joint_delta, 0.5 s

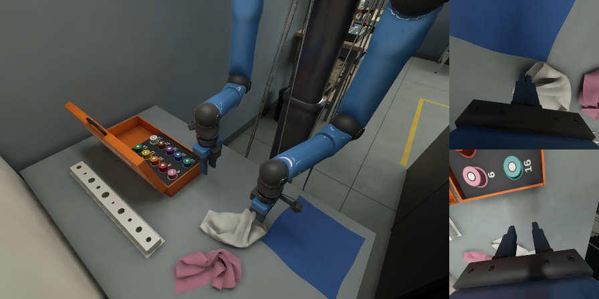R joints -19 -4 109 0 -105 -71, 393 -107 118, 0 0 -100, -100 0 0, 34. L joints -15 -5 97 0 -93 -75, 394 130 47, 0 0 -100, 100 0 0, 2. Torso joints 845. Base. Camera 772 252 701, -58 -44 -69, -63 77 4

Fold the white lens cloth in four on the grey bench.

L510479524499496490499 B500500500
